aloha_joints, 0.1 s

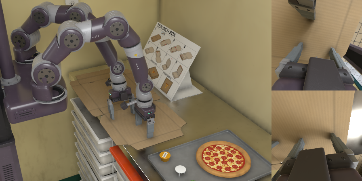R joints 16 39 28 96 0 16 -15, 420 -290 905, 0 0 -100, -1 -100 0, 94. L joints -42 44 30 78 24 22 -70, 385 -144 907, 0 -20 -98, -100 0 0, 94. Torso joints 803. Base. Camera -162 -1365 1788, 39 78 -49, 89 -45 0
[-0.727, 0.775, 0.516, 1.363, 0.418, 0.376, -1.221, 1.00, 0.272, 0.683, 0.488, 1.680, 0.000, 0.284, -0.266, 1.00, 0.803, 0.000, 0.000, 0.000]

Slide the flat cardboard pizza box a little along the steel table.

[-0.745, 0.745, 0.551, 1.396, 0.460, 0.348, -1.248, 1.00, 0.276, 0.661, 0.516, 1.723, -0.001, 0.244, -0.268, 1.00, 0.802, 0.000, 0.000, 0.000]
